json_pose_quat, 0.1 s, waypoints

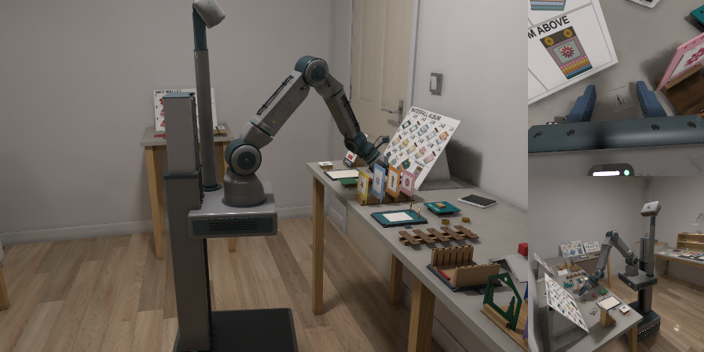R 658 120 42, 72 -24 -65, -33 -94 -1, 56. Base. Camera 90 -1500 564, 3 96 -29, 100 -4 -3
{"arm": {"position": [0.658, 0.120, 0.042], "rotation": [0.066, 0.896, -0.152, 0.412], "gripper": 0.056}, "base": [0.000, 0.000, 0.000]}

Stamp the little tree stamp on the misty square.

{"arm": {"position": [0.658, 0.116, 0.023], "rotation": [0.067, 0.895, -0.151, 0.413], "gripper": 0.055}, "base": [0.000, 0.000, 0.001]}
